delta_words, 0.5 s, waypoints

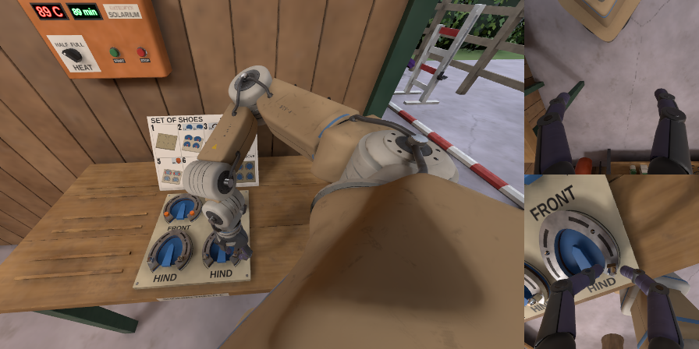R -79 552 234, 0 100 1, 92 1 -38, 25, tips 0 -21 146, 0 20 146. L -413 514 -183, 0 100 0, 10 0 -100, 126, tips 0 74 147, 0 -73 147. Base. Head -56 44. Camera 611, 0 70 72, 100 0 0

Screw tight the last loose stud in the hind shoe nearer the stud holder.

R down 1 ccw 65 close 1t500500500i500500500 L right 0 cw 1t500500500i500500501 B500500500 E497499
